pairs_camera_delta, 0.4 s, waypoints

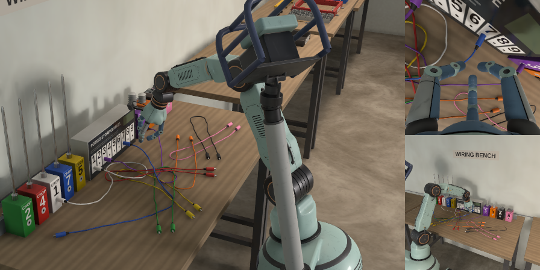R -214 5 2048, -38 75 55, 35 -43 83, 25, tips 0 -24 146, 17 10 146, -15 9 145. Base. Camera 1005, 3 -89 -45

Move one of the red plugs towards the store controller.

position x=+129 y=+22 z=-46 rotation rx=-3.5 ry=-1.8 rz=-27.4 grip=+5 thumb thumb_x=+0 thumb_y=+1 thumb_z=+0 index index_x=+3 index_y=+2 index_z=+1 middle middle_x=-4 middle_y=+2 middle_z=+1
